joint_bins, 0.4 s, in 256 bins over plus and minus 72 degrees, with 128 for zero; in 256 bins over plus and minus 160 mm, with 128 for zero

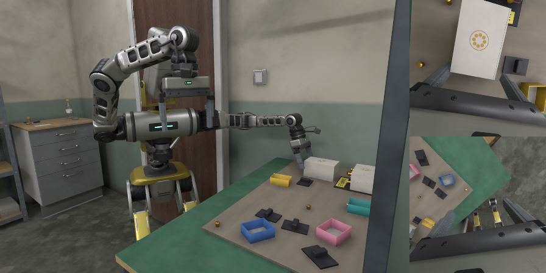R joints 133 -4 -117 46 140 -102 44, 481 2 333, 0 0 -100, 0 -100 0, 110. L joints 108 124 -100 104 79 -78 7, 231 630 61, 30 16 -94, 46 -89 0, 107. Torso joints 299. Base. Camera 1077 -159 434, -92 32 -21, 33 94 -3

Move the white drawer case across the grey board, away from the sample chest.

128 128 128 128 128 128 128 255 128 128 127 128 128 129 128 248 128 128 128 128
